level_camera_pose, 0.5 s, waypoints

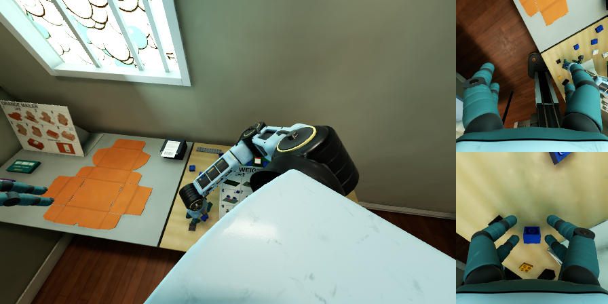R -126 742 188, 0 100 0, 65 0 76, 45, tips 19 -31 131, 19 30 131, -19 30 131, -19 -30 131. L -412 297 55, 0 100 0, 62 0 79, 112, tips 19 66 131, 19 -66 131, -19 -66 131, -19 66 131. Base. Head -52 54. Camera 1563, 0 81 59, 100 0 0
R468686297500600500565500576045t500500500i500500500m500500500r500500500 L397574264500600500562500579112t500500500i500500500m500500500r500500500 B500500500 E500500

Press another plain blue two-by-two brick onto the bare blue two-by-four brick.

R469688297500600500565500576013t500516497i500480496m500480496r500520496 E501500
